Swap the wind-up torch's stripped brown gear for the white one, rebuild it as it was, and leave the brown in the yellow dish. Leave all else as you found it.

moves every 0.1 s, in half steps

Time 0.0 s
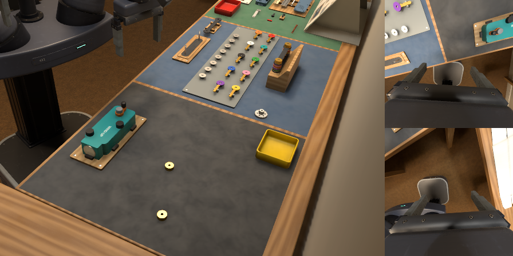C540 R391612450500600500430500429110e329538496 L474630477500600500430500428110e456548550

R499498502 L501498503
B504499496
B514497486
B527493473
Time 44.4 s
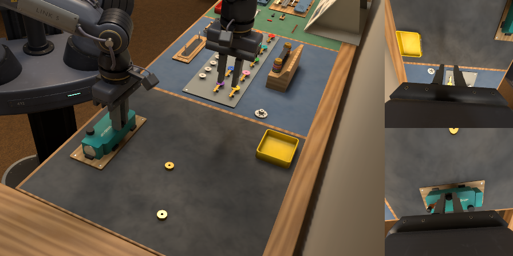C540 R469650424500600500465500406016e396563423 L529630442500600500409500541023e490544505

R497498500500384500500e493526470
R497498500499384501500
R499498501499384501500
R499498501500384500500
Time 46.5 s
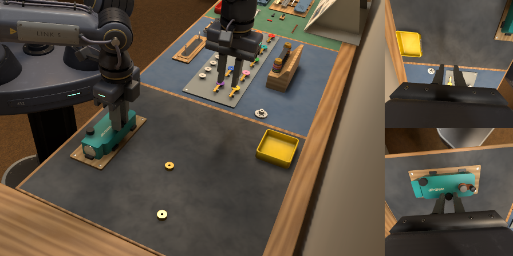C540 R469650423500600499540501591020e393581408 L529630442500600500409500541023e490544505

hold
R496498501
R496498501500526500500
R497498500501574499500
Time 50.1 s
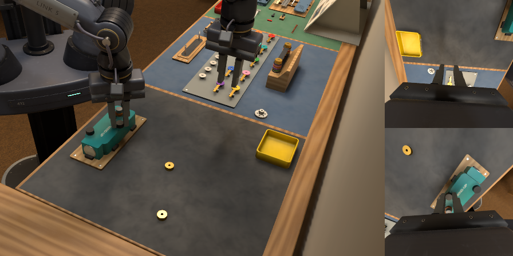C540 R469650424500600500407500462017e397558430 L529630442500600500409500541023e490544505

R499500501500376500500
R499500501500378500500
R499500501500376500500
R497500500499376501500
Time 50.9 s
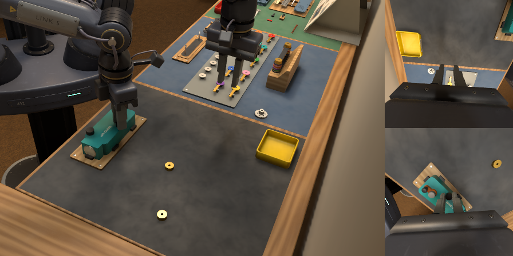C540 R469650423499600500557500418017e394568418 L529630442500600500409500541023e490544505

R499498501500378500500
R499498501500378500500e495530474
R499498501500376500500
R497500500500376500500
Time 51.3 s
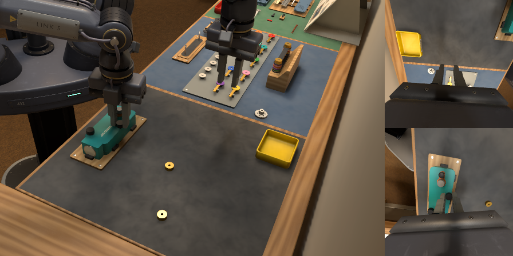C540 R469650423499600500598501482017e393573413 L529630442500600500409500541023e490544505

R497498500500378500500
R499498501500378500500e496530479
R499498501500378500500
R499498501500376500500
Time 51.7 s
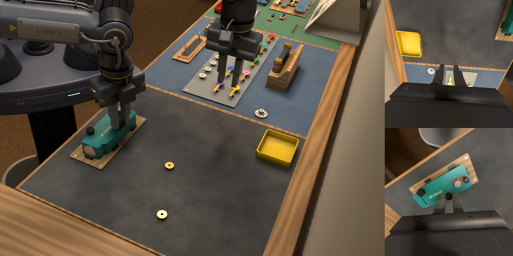C540 R469650423499600500567501574017e393579409 L529630442500600500409500541023e490544505

R496498501499406499500
R497498503499454499500
R499498501500486500500
R499500501
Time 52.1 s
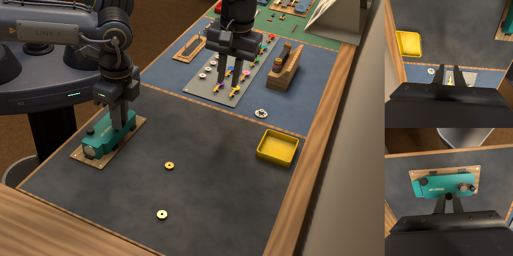C540 R469650423500600500540500592017e393581408 L529630442500600500409500541023e490544505

hold
hold
R497498500500500500510
hold
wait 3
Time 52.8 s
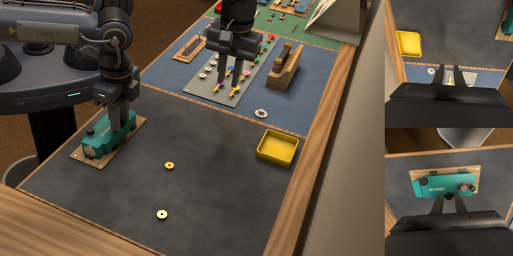C540 R469650423500600500540500592027e392581408 L529630442500600500409500541023e490544505

hold
R497500503500528500500
R497500503500576500500e501490507
R499498501500608500500
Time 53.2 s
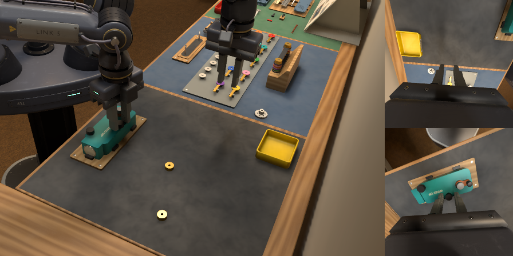C540 R468650423500600500570500572027e393579409 L529630442500600500409500541023e490544505

R497498500500620500500
R497498500500620500500e503478514
R497498500499622499500
R499498501500622500500
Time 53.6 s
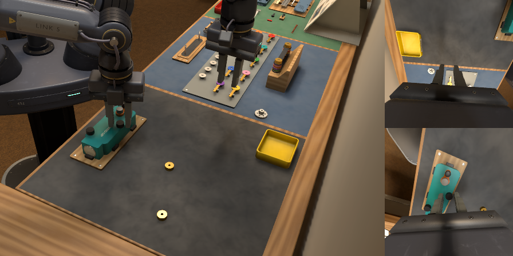C540 R468650423500600500600500502027e393574412 L529630442500600500409500541023e490544505

R497498503500622500500
R497498500500622500500e504480518
R497498500500624500500
R499498501500622500500
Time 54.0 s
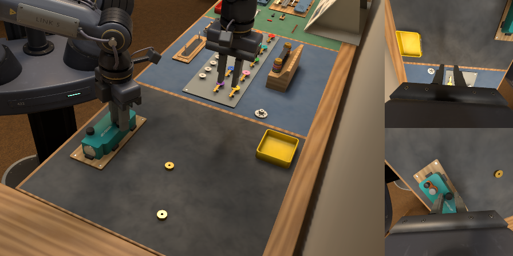C540 R469650423499600500555501417027e394569417 L529630442500600500409500541023e490544505

R499498501500620500500
R497498503500622500500e505480520
R497498500499622499500
R497500500500624500500
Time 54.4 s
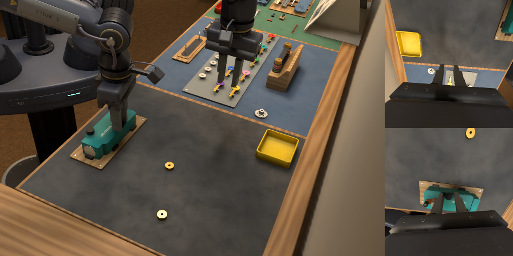C540 R469650423500600500469500405027e395564422 L529630442500600500409500541023e490544505

R497500503500622500500
R499498501500622500500
R497498500500622500500
R497498500499622499500e507484527
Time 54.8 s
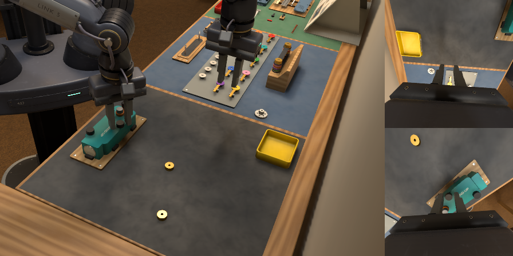C540 R469650423500600500406500465027e397559429 L529630442500600500409500541023e490544505

R496498501499624499500
R499498501501622499500
R499498501501622499500
R499498501500596500483
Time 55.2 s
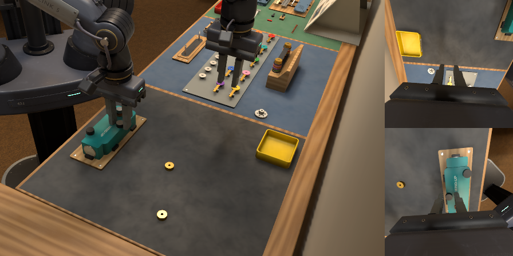C540 R469650423500600500413500549027e399556435 L529630442500600500409500541023e490544505

R496498501500548500500
R497498500500514500500
hold
hold
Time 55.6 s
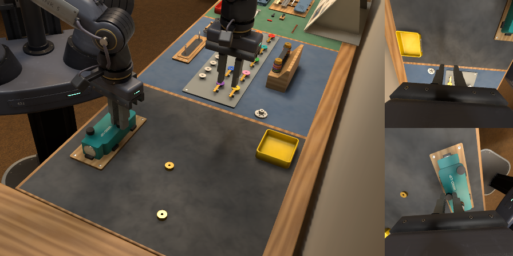C540 R469650423500600500420500560017e400555437 L529630442500600500409500541023e490544505

hold
R497500503500472500500
R497500503500424500493
R497500503500390500500e489516463
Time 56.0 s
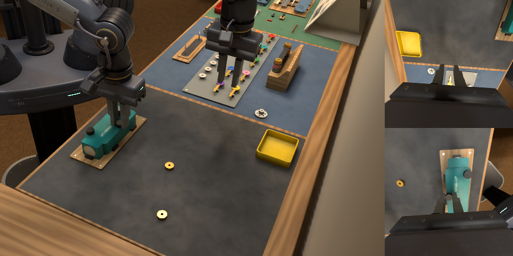C540 R469650423500600500404500528016e399556435 L529630442500600500409500541023e490544505

R497500503500382500500
R497500503500376500500
R497500503500376500500
R497500503500380500500
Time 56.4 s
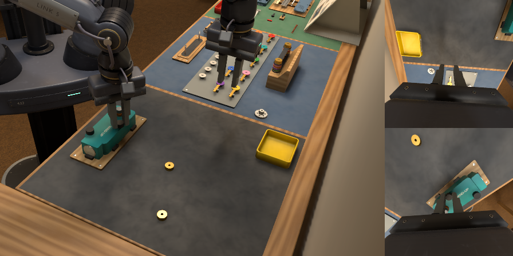C540 R469650423500600500418500443016e397559428 L529630442500600500409500541023e490544505

R497500503500376500500e491526464
R497500503500376500500
R499500501500378500500
R497498500500376500500
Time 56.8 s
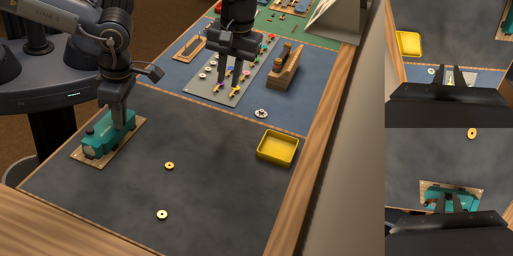C540 R469650424500600500482500402016e395564422 L529630442500600500409500541023e490544505

R497498500500376500500
R499498501500378500500e495530472
R499498501500378500500
R497498500500376500500
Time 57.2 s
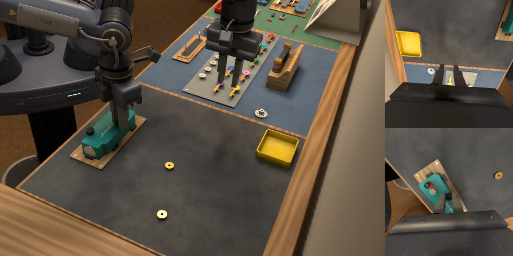C540 R469650424499600500574501433016e394569416 L529630442500600500409500541023e490544505

R497498500500376500500
R497498500499378499500e496528476
R499498501499380499500
R499498501500378500500
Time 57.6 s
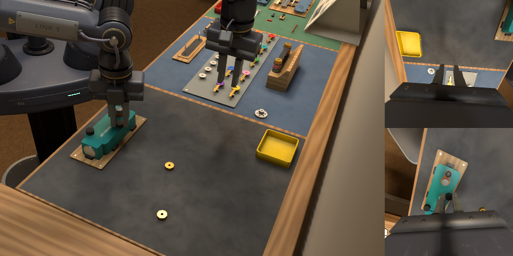C540 R468650423500600500600500505016e393575412 L529630442500600500409500541023e490544505

R499500501500378500500
R499498501499378499500e496528482
R499498501499378499500
R499498501500404500500
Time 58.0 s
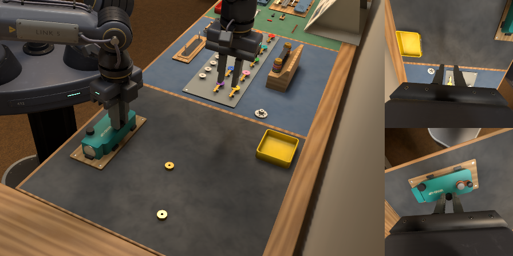C540 R468650423500600500551500586016e393580408 L529630442500600500409500541023e490544505

R499498501500452500500
hold
hold
R499498501500502500510
hold
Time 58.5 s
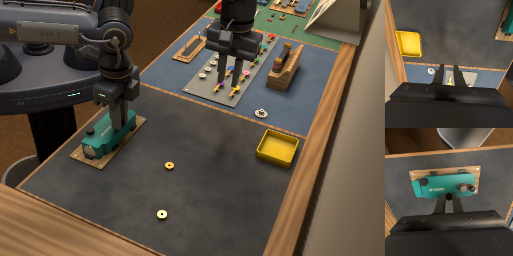C540 R468650423500600500540500592016e393581408 L529630442500600500409500541023e490544505

hold
hold
R497500500499508499500
R497500500499546499500
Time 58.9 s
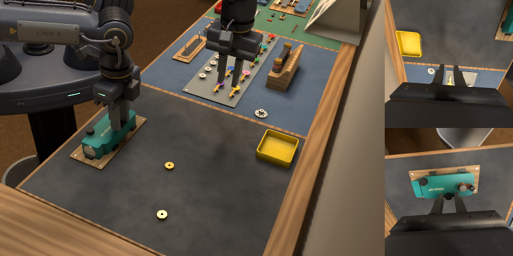C540 R469650423500600500542500591026e393581408 L529630442500600500409500541023e490544505

R497498500500588500500e500488506
R497498503501612499500
R496500501500616500500
R497498500500616500500
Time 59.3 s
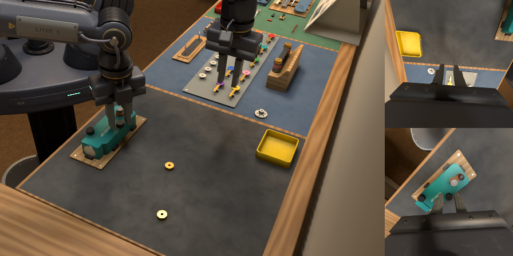C540 R468650423500600500592500540026e393577410 L529630442500600500409500541023e490543505

R499498501500616500500e504480516
R499498501500616500500
R497498500500616500500
R497498500500614500500
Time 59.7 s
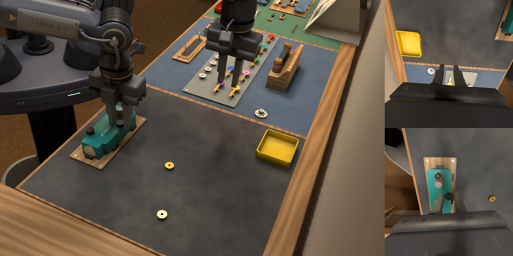C540 R469650423499600500591501458026e394572414 L529630442500600500409500541023e490543505

R497498500500616500500e504480518
R497498503500614500500
R497498500500616500500
R497498503500614500500
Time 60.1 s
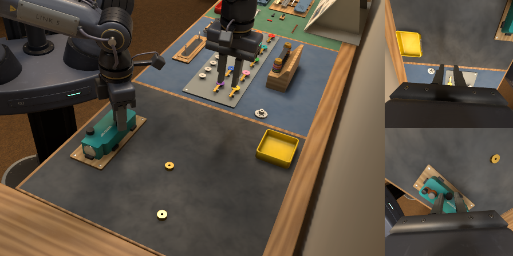C540 R468650424499600500529501404026e394567419 L529630442500600500409500541023e490544505

R497498500499616499500e504482521
R497498500500614500500
R497500500500614500500
R499498501500616500500
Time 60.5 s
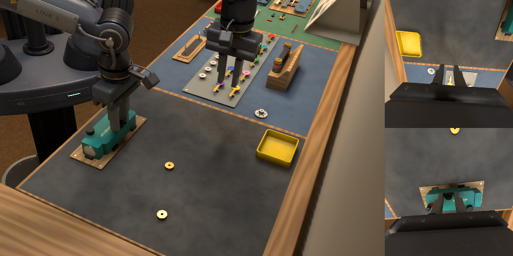C540 R468650423499600500448500415026e396562424 L529630442500600500409500541023e490544505

R497498503500616500500
R499498501500616500500
R499498501499616499500e508484526
R497498500499614499500
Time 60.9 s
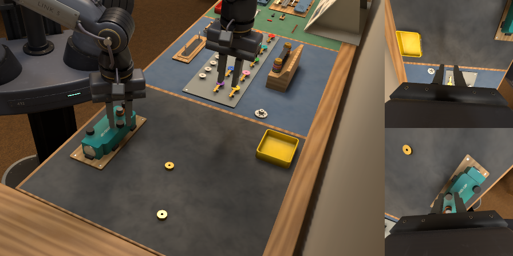C540 R469650424500600500401500483026e398558430 L529630442500600500409500541023e490544505

R497500500500614500500
R499500501501616499500
R499498501500614500500
R496498501500616500500
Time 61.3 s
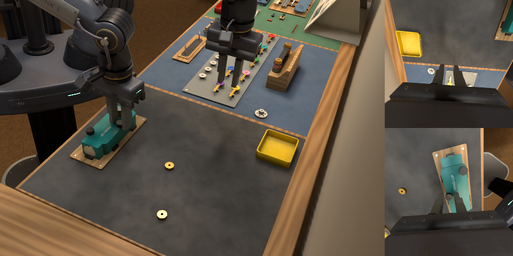C540 R469650423500600500422500562026e400555437 L529630442500600500409500541023e490544505

R496498501499608499500
R497498500499568499500
R497498500500524500500
hold
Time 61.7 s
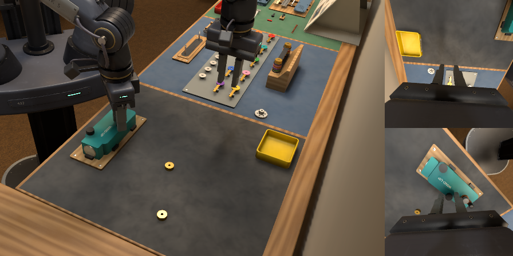C540 R469650423500600500463500593026e402554442 L529630442500600500409500541023e490544505

hold
R499498501500498500484
R499498501500490500500
R499498501500452500500e492506477
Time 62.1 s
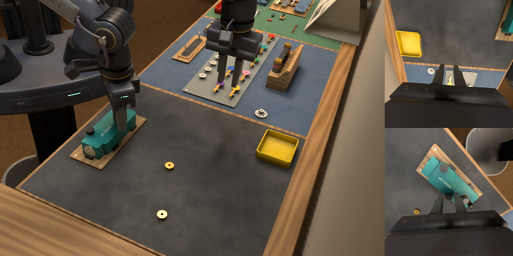C540 R469650423500600500457500590019e402554442 L529630442500600500409500541023e490544505

R497498503500412500500
R497498500500390500500
R499498501500384500500
R499498501501384499493
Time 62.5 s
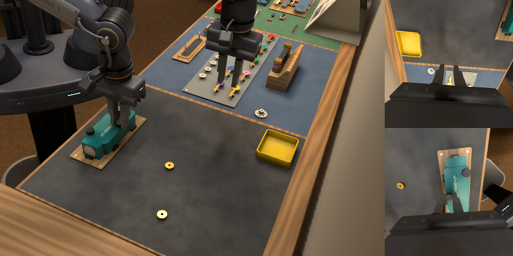C540 R469650423500600500405500532016e399556435 L529630442500600500409500541023e490544505

R499498501501384499500
R497498500500386500500e489520463
R497498500500384500500
R499498501500386500500
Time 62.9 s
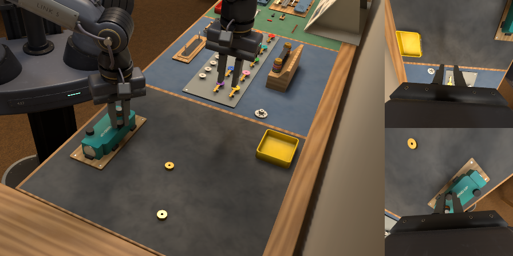C540 R469650423500600500413500451016e397559428 L529630442500600500409500541023e490544505

R497498503500386500500
R497498503500384500500
R497498500500384500500e492524469
R499498501500384500500
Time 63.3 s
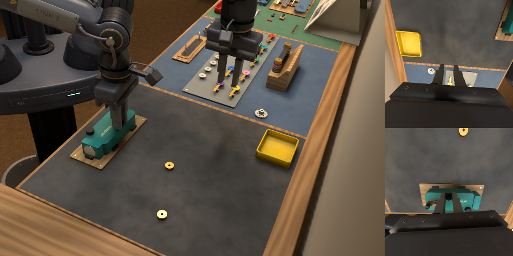C540 R469650423500600500479500402016e395563422 L529630442500600500409500541023e490544505

R497498500500386500500
R499498501500384500500
R499498501500386500500
R499498501500384500500e495528474
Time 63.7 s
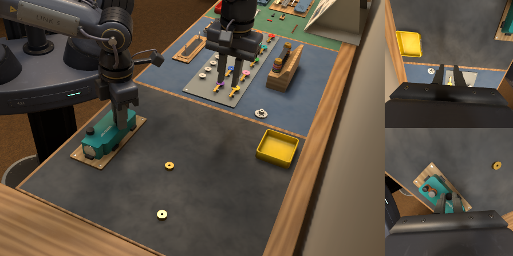C540 R469650423499600500559500419016e394568417 L529630442500600500409500541023e490543505

R496498501500384500500
R497498500500384500500
R497498500500386500500
R499498501500384500500e496528479
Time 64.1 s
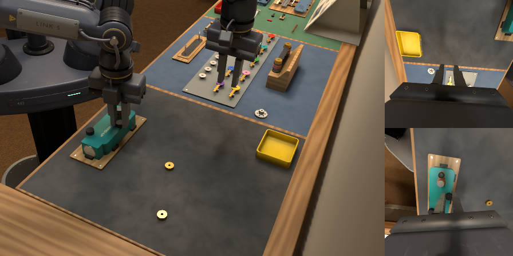C540 R468650423499600500600501491016e393573413 L529630442500600500409500541023e490544505

R499498501500386500500
R499498501500386500500
R499498501500386500500
R497498503500384500500e497528483
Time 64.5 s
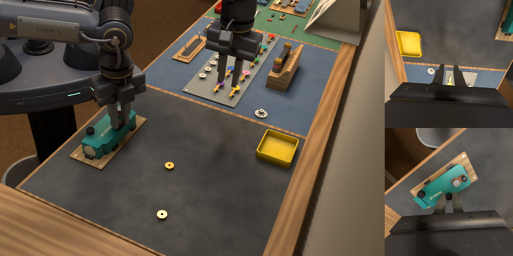C540 R469650423499600500580501560016e393578410 L529630442500600500409500541023e490544505

R499498501500394500500
R497498500500432500500
hold
hold
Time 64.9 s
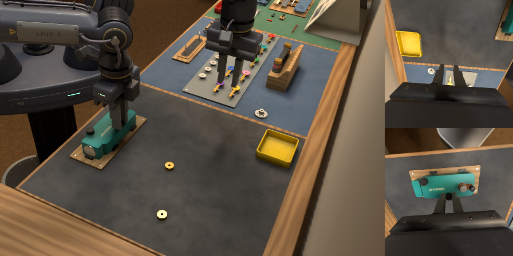C540 R469650423500600500540500592016e393581407 L529630442500600500409500541023e490544505

hold
R499498501500500500510
hold
hold
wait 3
